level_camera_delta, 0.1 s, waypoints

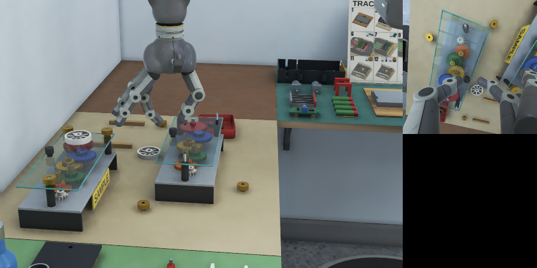R -66 454 1237, -1 100 0, -99 -1 -17, 31, tips 0 -28 176, 30 113 166, 0 26 178, -30 115 164. Base. Camera 603, 0 37 93, 100 -1 0

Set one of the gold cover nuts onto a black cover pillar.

R492498476500473500501t500499500i500510492m500500500r500508494 B501500500
